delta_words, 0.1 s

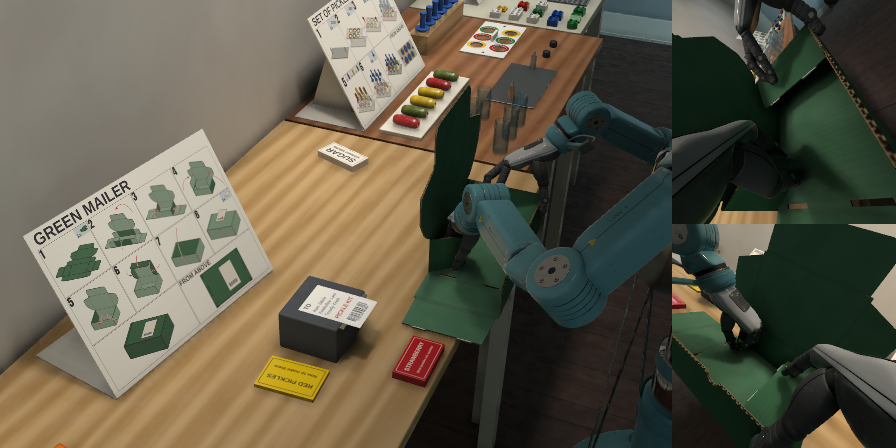R 355 986 1555, -12 95 -29, -98 -6 21, 91, tips 16 -6 124, 21 96 127, 5 105 125. L 224 1044 1441, -19 98 -2, 8 0 -100, 0, tips 18 -37 125, 20 -50 123, 4 -48 122. Base. Camera 1912, 0 55 83, 100 0 0

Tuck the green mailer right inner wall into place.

R right 2 down 10 away 5 tipaway 1 cw 2 tipright 8 close 14t499508502i500504499m500498501 L right 3 down 6 tipaway 0t507473488i500519489m500505497 B500500500
